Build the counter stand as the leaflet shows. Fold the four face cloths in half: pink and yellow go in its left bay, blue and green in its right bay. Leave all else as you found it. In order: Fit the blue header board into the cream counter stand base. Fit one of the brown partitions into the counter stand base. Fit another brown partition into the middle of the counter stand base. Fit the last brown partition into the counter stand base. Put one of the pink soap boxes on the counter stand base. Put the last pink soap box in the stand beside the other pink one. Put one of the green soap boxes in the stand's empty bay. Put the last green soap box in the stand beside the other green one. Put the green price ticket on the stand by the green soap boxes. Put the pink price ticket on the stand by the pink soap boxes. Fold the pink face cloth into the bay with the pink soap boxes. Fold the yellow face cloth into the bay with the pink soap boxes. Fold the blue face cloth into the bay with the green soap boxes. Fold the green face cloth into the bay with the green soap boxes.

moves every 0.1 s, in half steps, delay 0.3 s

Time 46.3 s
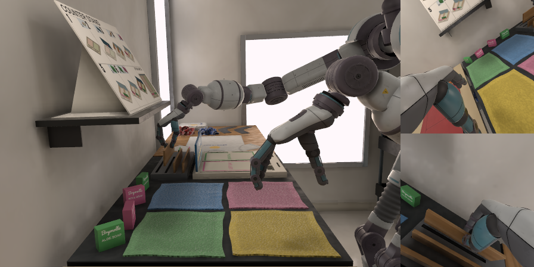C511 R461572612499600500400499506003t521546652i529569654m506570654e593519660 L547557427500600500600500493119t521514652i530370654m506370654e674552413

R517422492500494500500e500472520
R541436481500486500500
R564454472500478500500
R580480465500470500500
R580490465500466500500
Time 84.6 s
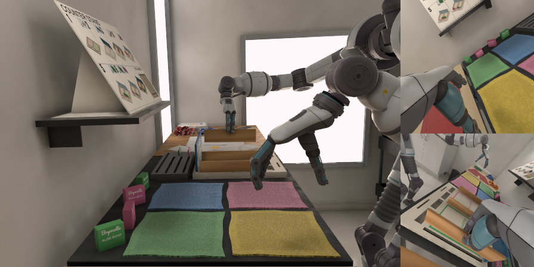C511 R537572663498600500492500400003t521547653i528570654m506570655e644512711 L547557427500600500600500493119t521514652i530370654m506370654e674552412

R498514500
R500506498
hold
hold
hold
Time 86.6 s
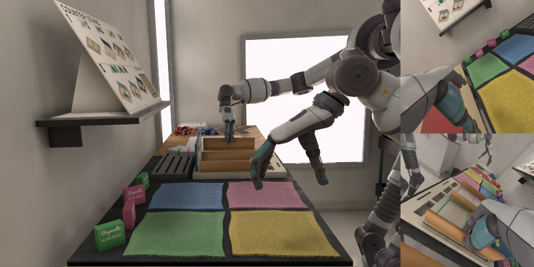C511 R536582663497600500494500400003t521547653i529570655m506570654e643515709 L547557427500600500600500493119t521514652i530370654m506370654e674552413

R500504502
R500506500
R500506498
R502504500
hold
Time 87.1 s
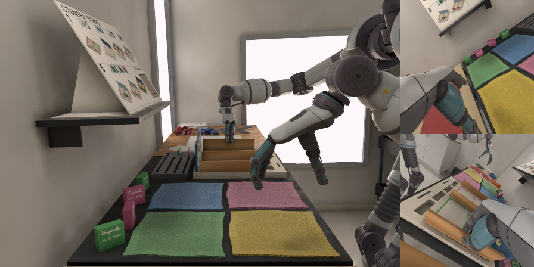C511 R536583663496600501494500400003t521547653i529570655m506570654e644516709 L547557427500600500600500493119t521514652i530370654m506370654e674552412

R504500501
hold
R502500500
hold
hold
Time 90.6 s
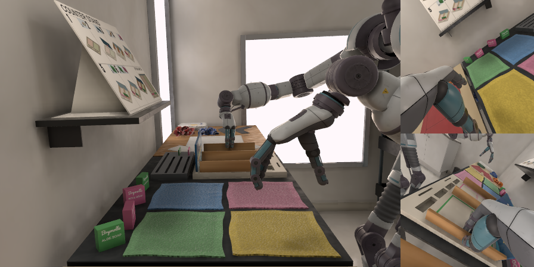C511 R537589663499600501494501400009t520543653i530573655m506573655e642519707 L547557427500600500600500493119t521514652i530370654m506370654e674552412

hold
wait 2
R500498500
R500496500e496492503
hold
R500496500
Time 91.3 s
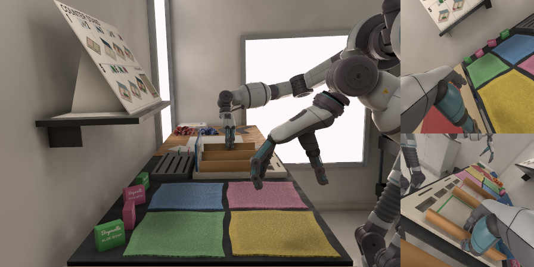C511 R537589663499600501494501400025t521535653i530581655m506581655e642519707 L547557427500600500600500493119t521514652i530370654m506370654e674552412

hold
hold
R500500500
hold
hold
R500496500 L484502510t500497501i500503501m500503500
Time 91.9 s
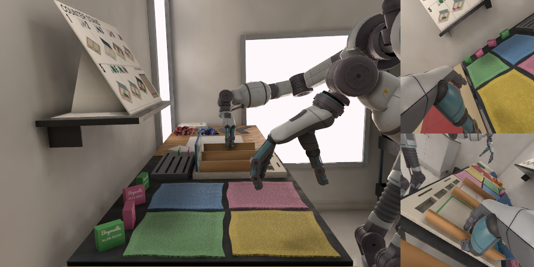C511 R537589663499600501494501400025t521535653i530581655m506581655e642517707 L547557427500600500600500493119t521514652i530370654m506370654e674552412

R500492500 L465506520500498502500t500494501i500507501m500507500
R500486500 L443510530499496504500t500491501i500509501m500510500
R500484500 L429516540499496504500t500490500i500509500m500511500
R500480500 L420516546499496506500t500490500i500509500m500510500
R500478500 L420514546499496506500t500490500i500510500m500510500
R500478500 L420514546499496506500t500489500i500510500m500510500
R500478500 L420514546499496506500t500489500i500510500m500511500e431520543
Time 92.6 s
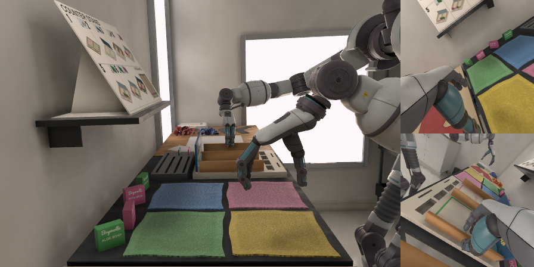C511 R537586663499600501494501400025t521535653i530581655m506581655e643516708 L535559433498600500600502495099t522502653i530383655m506382654e662553415

R500480502 L420516548499496506500t500489500i500510500m500511500
R500478502 L418516548500496508500t500490500i500511500m500511500
R501476504 L418514548500496508500t500490500i500511500m500511500
R501476504 L420516548499494506500t500492500i500505500m500505500
R501478506500502498500 L420516548499494506500t500498500i500504500m500504500
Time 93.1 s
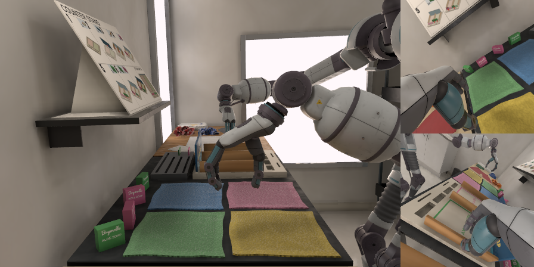C511 R537580663499600501494501400025t521535653i530581655m506581655e643514709 L515563445494600500600506499065t522485653i530399655m506400655e644557425

R502480508498504498500 L420516546500496508500t500498500
R503480514498508500500 L420516546500496508500t500499500i500503500m500501500
R506480517500508500500 L420516548499496506500t500494499i500505499m500502499
R506480521500510500500 L420514548499496506500t500499500i500500499m499500500
R507484523500510500500 L420516548499496506500i500498500m500500501
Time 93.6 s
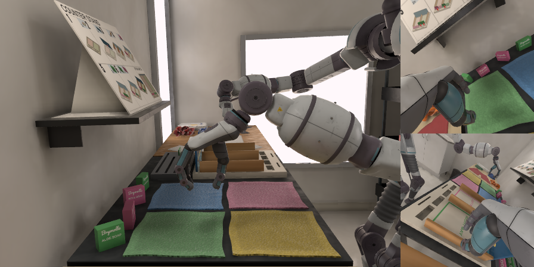C511 R537574665499600500491500400025t521535653i530581655m506581655e644512710 L492567457489599499599511504047t522477653i530409655m506409654e628558438

R508486527500512500500 L422518545499496506500m500499500
R508486527500512500500 L422516545499496506500
R508486529500512500500e521480514 L427516540499496506500
R508488527498512500500e519480514 L432518535499496506500
R506486529498514500500 L441520529
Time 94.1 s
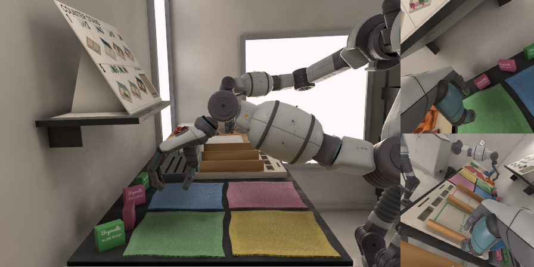C511 R539570670500600501483501402025t521535653i530581655m506581655e649509714 L474571467486599499599514507046t522475653i530409655m506409654e612556451

R508488527500512500500 L448522523
R508486527500512500500 L453520518
R508486527500512500500 L457520517
R508488527500514500500 L461522516
R508486527500512500500 L462520514
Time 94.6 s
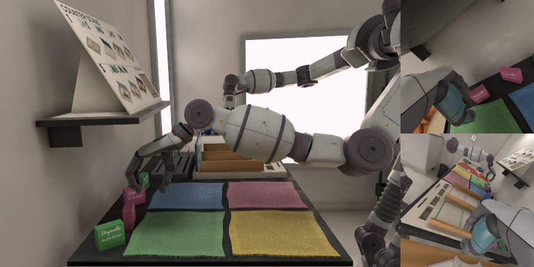C511 R541567677500600501472500404025t521535653i530581655m506581655e654504717 L458575474484599498598516509046t522475653i530408655m506408654e601552462

R507488525500510500500 L464516512
R506490521500510500500 L470516511
R503494516500508500500 L477512507
R502496510 L485508507
R501498504500502500500
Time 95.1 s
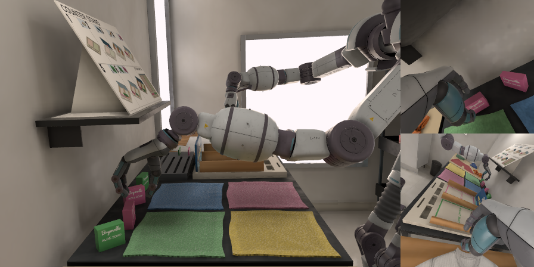C511 R543564684500600500462500407025t521535653i530581655m506581655e659501719 L448580478484599498598517509046t522475653i530408655m506408654e594547468

hold
hold
hold
hold
L498506500
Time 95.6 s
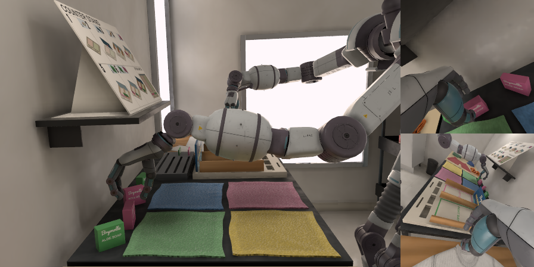C511 R543563685500600500459500409025t521535653i530581655m506581655e660501720 L445581479483599498598517509046t522475653i530408655m506408654e593546470

L498512500
L496520501
L496526499
L494530499
L494528499
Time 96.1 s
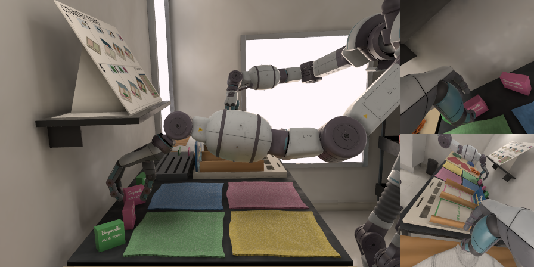C511 R543563685500600500459500409025t521535653i530581655m506581655e660501720 L445583479483599498598517509046t522475653i530408655m506408654e593546470

L494526501
L496522501
L498518500
L498510500
hold
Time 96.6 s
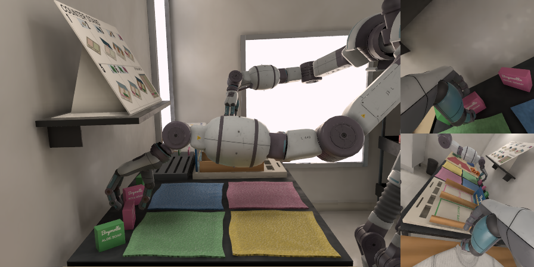C511 R543563685500600500459500409025t521535653i530581655m506581655e660501720 L443590479483599498598517509046t522475653i530408655m506408654e592546472

hold
hold
Lt500496500i500504500m500503501
Lt500495500i500505500m500504501
Lt500495500i500505500m500505500
Lt500496500i500505500m500506500
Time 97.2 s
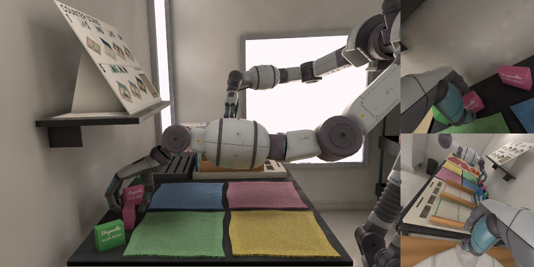C511 R543563685500600500459500409025t521535653i530581655m506581655e660501720 L443592479483599498598517509045t522475653i530409655m506409654e592546472

Lt500496500i500505500m500506500
Lt500496500i500506500m500505500
Lt500496500i500506500m500506500
Lt500496500i500506500m500506500
Lt499496500i500503500m500506500
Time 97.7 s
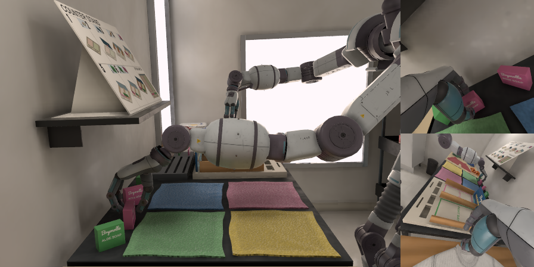C511 R543563685500600500459500409025t521535653i530581655m506581655e660501720 L443592479483599498598517509030t522468653i530417655m506417655e592546472

Lt500496499i500503499m500501499
Lt501489497i500506498m500502498
Lt501483495i500510496m500504497
R500500500 Lt501483495i500511496m500506497
Lt501483495i500512496m500507498
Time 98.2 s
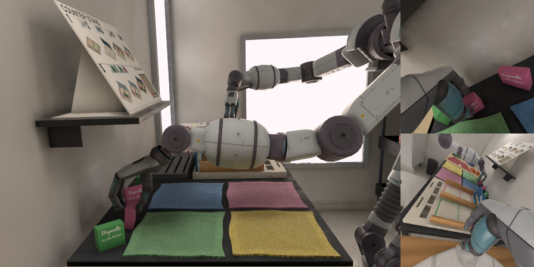C511 R543563685500600500459500409025t521535653i530581655m506581655e660501720 L443592479483599498598517509023t522465653i530422655m506421655e592546472

hold
hold
L502492500
L504484499
L510472500
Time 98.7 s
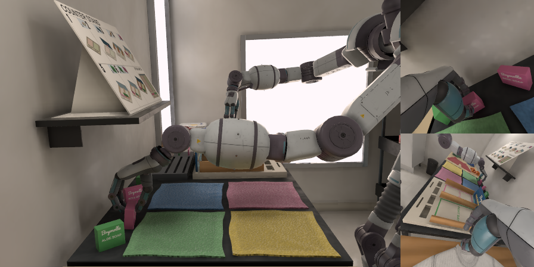C511 R543563685500600500459500409025t521535653i530581655m506581655e660501720 L443592479483599498598517509022t522464653i530423654m505422654e592546472

L520464500
L544462497
L568468494
L583476495
L584474501
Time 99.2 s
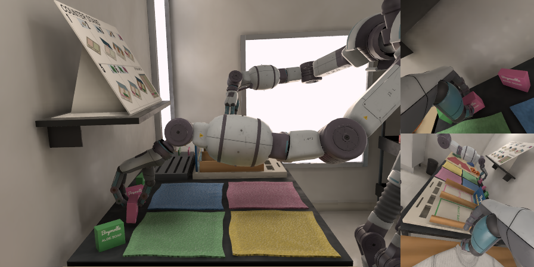C511 R543563685500600500459500409025t521535653i530581655m506581655e660500720 L448585479483598498598518509022t522464653i530423654m505422655e596549469

L583476517
L586480537500502498500
L583484556500504498500
L580484569502504498500
L577486576502506498500
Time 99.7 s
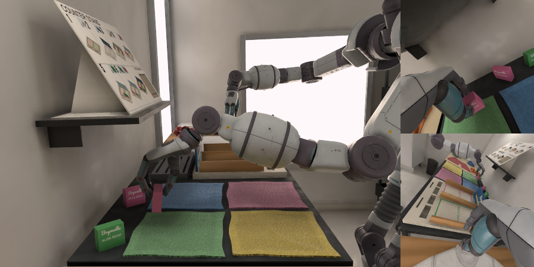C511 R543563685500600500459500409025t521535653i530581655m506581655e660501720 L469579482482598498598518508022t522464653i530423654m505422655e612561461

L578486578
L576488578500506498500e537524509
L576488580
L578486578500506498500
L578488580
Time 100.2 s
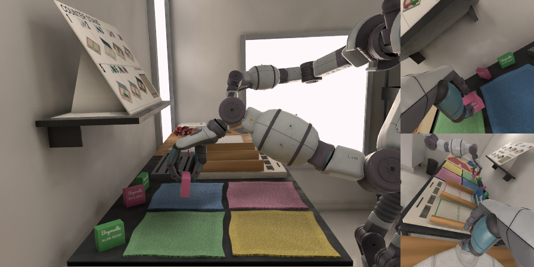C511 R543563685500600500459500409025t521535653i530581655m506581655e660501720 L490575502482598499598518504022t522464653i530423654m505422655e623569463

L578488578500504498500
L576488578502506498500
L576486580
L576486578500506498500
L578486580
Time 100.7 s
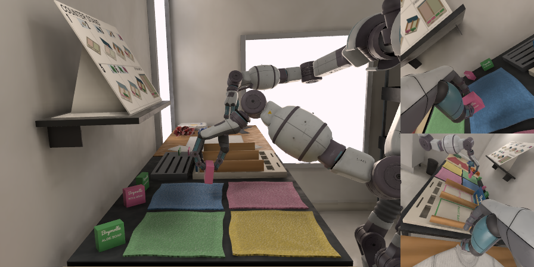C511 R543563685500600500459500409025t521535653i530581655m506581655e660500719 L508572520482598500598518500022t522464653i530423654m505422655e632575468

L578488578500504498500
L578488580502506500500e521516530
L574488580
L572490579500504498500
L568490580e509510541
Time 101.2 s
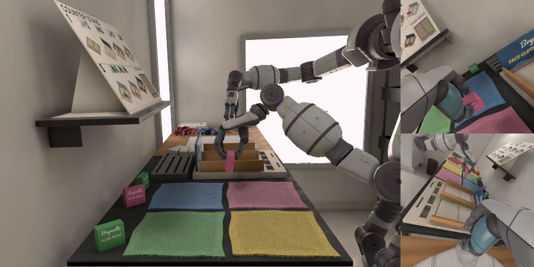C511 R543563685500600500459500409025t521535653i530581655m506581655e660500719 L528568539482598501598518496022t522464653i530423654m505422655e638581476

L562492583500502498500e487498517
L557496584500502500500e483498518
L552498583e475494518
L552498583e474494524
L552496581e481496535
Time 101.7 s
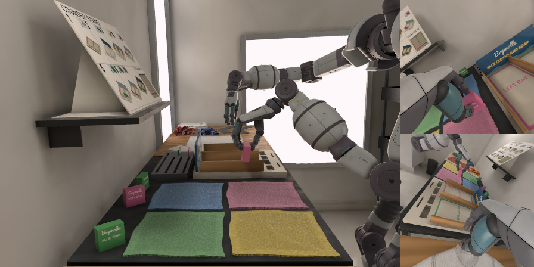C511 R543563685500600500459500409025t521535653i530581655m506581655e660500720 L544567559482598501598518494022t522464653i530423654m505422655e639582483

L554500583e497506554
L552500583e505508564
L552498583e506506568
L552498583e508506568
L552500583e508504568
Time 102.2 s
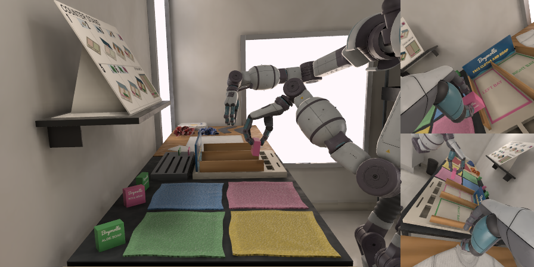C511 R543563685500600500460500409025t521535653i530581655m506581655e660500719 L558566580482598501598518494022t522464653i530423654m505422655e636582493

L550500583e510502567
L549502580e513502563
L540518563e517504543
L526536546
L511548522
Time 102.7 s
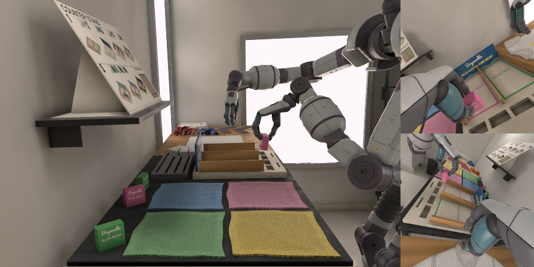C511 R543563685500600501459500409025t521535653i530581655m506581655e660500719 L571567601483598501598517494022t522464653i530423654m505422655e639583510

L500548508
L496544499
L498538498
L498526500
L498516500
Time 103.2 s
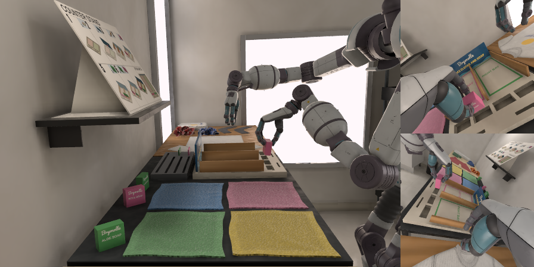C511 R543563685500600500459500409025t521535653i530581655m506581655e660500720 L574577607483599501598517494022t522464653i530423654m505422655e644585511

L498506500
L500502500
hold
hold
hold
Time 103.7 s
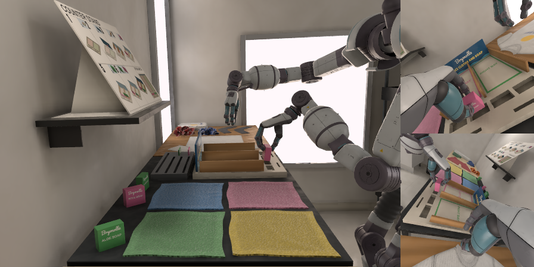C511 R543563685500600500459500409025t521535653i530581655m506581655e660500720 L573581607483599501598517494022t522464653i530423654m505422655e645586510

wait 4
L500504502499500496500e492498502
L498508502496500493500
L497510505496502489500
L497510505496502489500
L497512507498500488500
L499510504498500490500i499511497m501507497
L498506502498500492500
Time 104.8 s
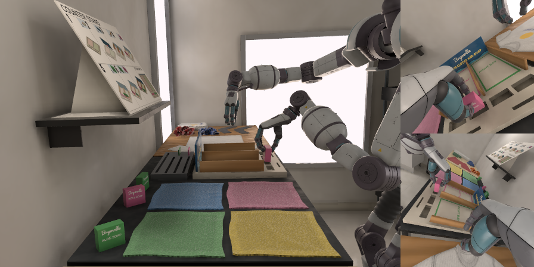C511 R543563685500600500460500409025t521535653i530581655m506581655e660500720 L573583607489599499599511493022t522464653i530423654m505422655e644585512

hold
hold
hold
hold
hold
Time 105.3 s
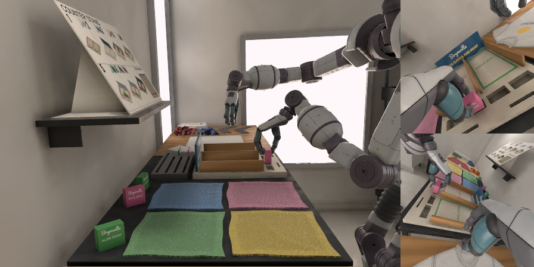C511 R543563685500600500459500409025t521535653i530581655m506581655e660500720 L573585608495600498600505493022t522464653i529423654m506422654e643585514

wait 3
L500500500500500502500
L500502502500502502500
L500504502502502502500
L498504500
L498506500
L500506500
L500506500
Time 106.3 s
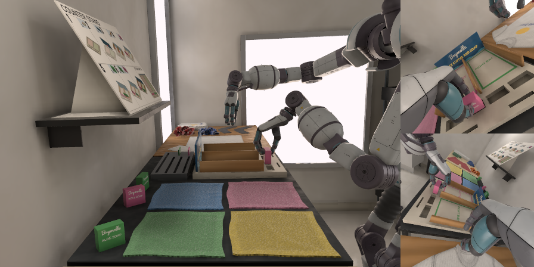C511 R543563685500600500459500409025t521535653i530581655m506581655e660500720 L573586608494600499599506492022t522464653i529423654m506422654e644585513

L500504500
L500504500
L500504500
L500504500
hold
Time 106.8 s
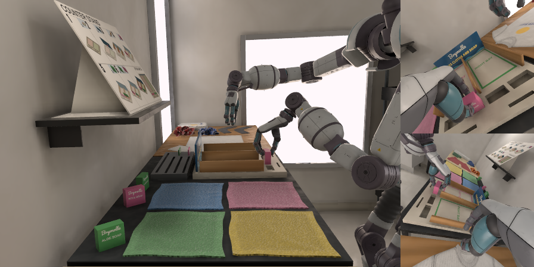C511 R543563685500600500459500409025t521535653i530581655m506581655e660500720 L573587609494600499599506492022t522464653i529423654m506422654e645585513

hold
hold
L500504500
L500508500
L500512498
L500512500
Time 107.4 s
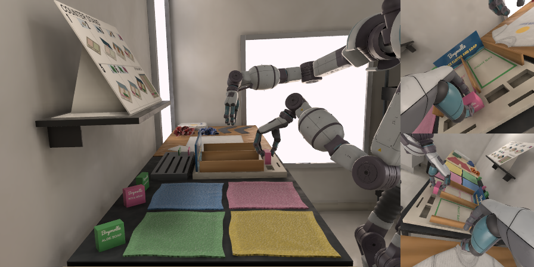C511 R543563685500600500459500409025t521535653i530581655m506581655e660500720 L573588609494600499599506492022t522464653i529423654m506422654e645585512

L500512500
L500510500
L500508500
hold
hold
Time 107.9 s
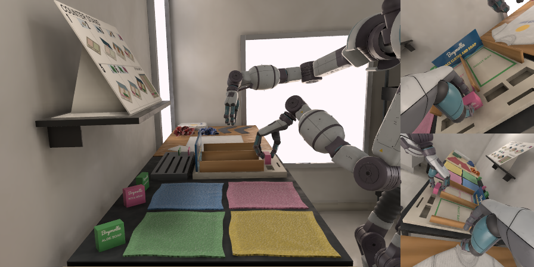C511 R543563685500600500459500409025t521535653i530581655m506581655e660500720 L573591608494600499599506492021t522464653i529422654m506422654e646586511

Lt501491498i500506499m500503499
Lt500501500i500501500m500501500
L502504500i500499500m500499500
hold
Lt500500499i500499500m500499500
L500500500t500501500i500499500m500499500
Lt500505500i500495500m500495500
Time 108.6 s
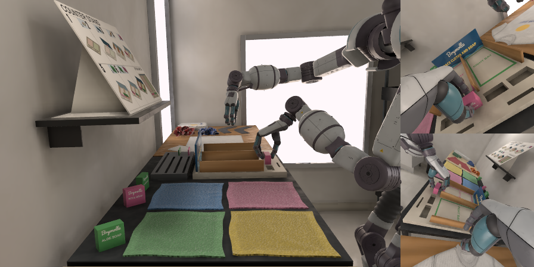C511 R543563685500600500459500409025t521535653i530581655m506581655e660501720 L573591608494600499599506492025t522466653i529421655m506421655e646586511

Lt500508500i500489499m500490499
Lt500508501i500490500m500490500
hold
Lt500502500
hold
hold
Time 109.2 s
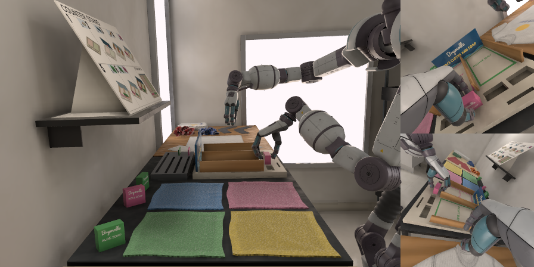C511 R543563685500600500459500409025t521535653i530581655m506581655e660500720 L573591608494600499599506492044t521475653i529410655m506410654e646586511

hold
hold
hold
L500498500
hold
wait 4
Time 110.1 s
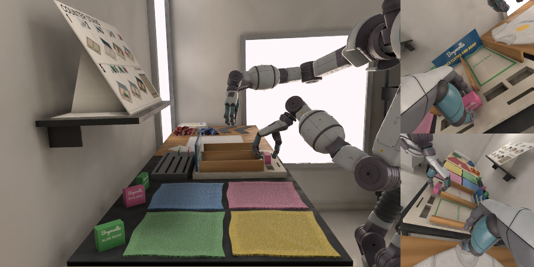C511 R543563685500600500459500409025t521535653i530581655m506581655e660500720 L573591608494600499599506492046t521475653i529409655m506409655e646586511

L500490500
L502478500e488496502
L502464500
L502456498
L495448485498502500500
L485448466496504503500
L470460437495506505500e468492454
L458474415495510505500e470492427
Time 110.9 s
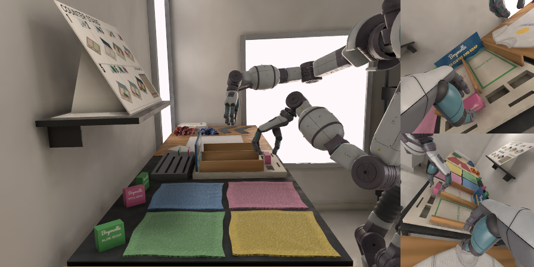C511 R543563685500600500459500409025t521535653i530581655m506581655e660500720 L573583608493600499599507492046t521475653i529409655m506409655e643585513

L449482402495510505500e473492412
L449482402495510505500e477490411
L451484404493510506500
L451482404493512506500
L451484402493512508500
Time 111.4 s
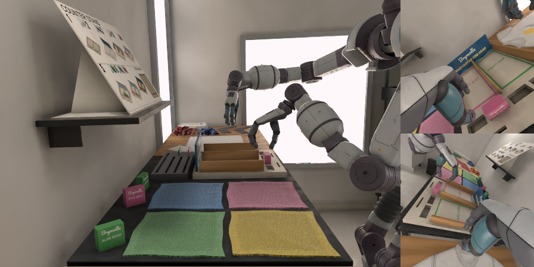C511 R543563685500600500459500409025t521535653i530581655m506581655e660500720 L563574587488599495598511483046t521475653i529409655m506409655e636583496

L451484402493510508500e488476402
L449486402493510508500
L443486406493512506500
L435494414493514506500
L425498424491516508500
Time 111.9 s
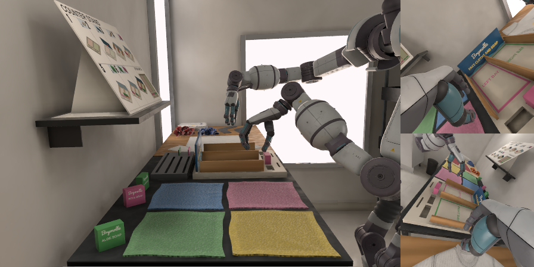C511 R543563685500600500459500409025t521535653i530581655m506581655e660500720 L552571565482598491595515474046t521475653i529409655m506409655e632577473

L413506439492518510500
L405510448492520510500
L403516455491520508500e471458449
L401516456491522508500
L401518456492522510500
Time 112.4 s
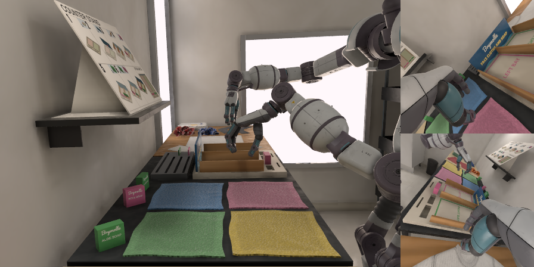C511 R543563685500600500459500409025t521535653i530581655m506581655e660500720 L533570546474596487590519460046t521475653i529409655m506409655e628568455

L401518457492522510500
L401518457492522510500
L401516457492522510500
L401518457492522510500
L401518457492522510500
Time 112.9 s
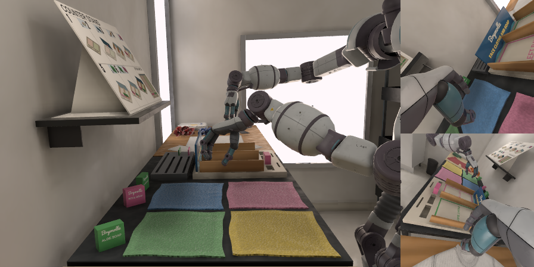C511 R543563685500600501460500409025t521535653i530581655m506581655e660500719 L507574534465592485579521443046t521475653i529409655m506409655e620558446

L401518457492522510500
L402520459493522508500
L402518463493520508500
L405518467493518508500
L413516477495514507500
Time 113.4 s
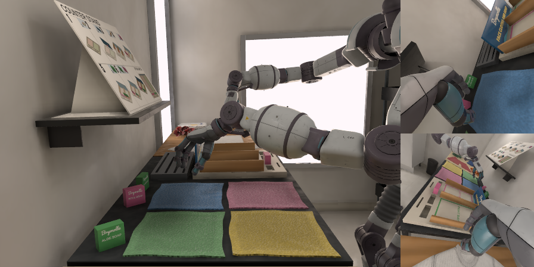C511 R543563685500600501459500409025t521535653i530581655m506581655e660500719 L482577523455588485565521427046t521475653i529409655m506409655e609547443

L419514486497510505500
L428514497
L433512502
L438512507498502500500
L440510508
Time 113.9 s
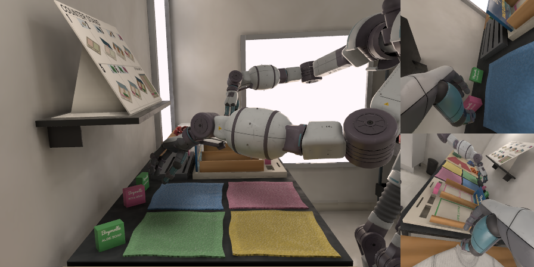C511 R543563685500600501459501409025t521535653i530581655m506581655e660500719 L457581516449585487555521419046t521475653i529409655m506409655e597538448

L447508509
L455510508
L466508505
L478504505
hold
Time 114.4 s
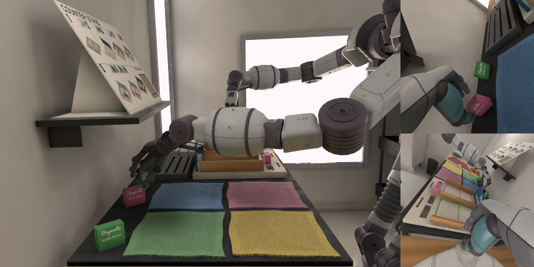C511 R543563685500600501459500409025t521535653i530581655m506581655e660500719 L444583517449585487555520419046t521475653i529409655m506409655e587533461

hold
hold
hold
hold
L500506500
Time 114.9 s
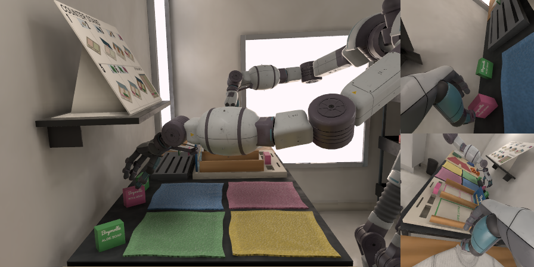C511 R543563685500600500460500409025t521535653i530581655m506581655e660500719 L440584518449585487555520419046t521475653i529409655m506409655e585532464

L502512500
L504520499
L504524499
L504528499
L504528499
L504526499
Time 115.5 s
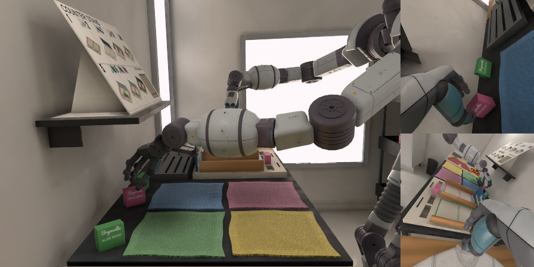C511 R543563685500600500459500409025t521535653i530581655m506581655e660500719 L440587517449585487555520419046t521475653i529409655m506409655e586533464

L504522499
L502516502
L502510500
hold
hold
